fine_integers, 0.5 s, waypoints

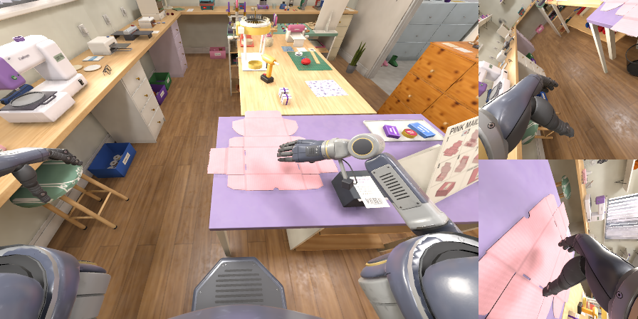R 492 -228 879, 57 -1 -82, 2 100 0, 96, tips 15 -10 124, 21 104 125, 4 105 125, -12 105 122, -28 103 103. L 350 477 987, 1 0 -100, -100 9 -1, 96, tips 15 10 124, 21 -104 125, 4 -105 125, -12 -105 122, -28 -103 103. Base. Head -2 51. Camera 107 -1 1360, 62 -2 -78, -3 -100 0
49243,-22835,87887,214,25329,-64,9600,1503,-1022,12355,2107,10421,12460,397,10493,12528,-1247,10471,12168,-2808,10303,10297,35028,47695,98713,-21174,23168,-78,9600,1514,1025,12355,2104,-10424,12459,401,-10483,12525,-1246,-10487,12161,-2806,-10304,10296,0,0,0,-273,8961

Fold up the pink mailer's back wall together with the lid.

49596,-22734,85606,221,25332,-61,8695,1510,-90,12562,2101,9807,12663,400,9992,12526,-1245,10018,12167,-2818,9919,10451,42333,38476,97022,-17564,25901,-565,8734,1526,179,12565,2098,-9811,12661,403,-9986,12523,-1243,-10010,12161,-2815,-9920,10450,-4,2,1,-276,8961
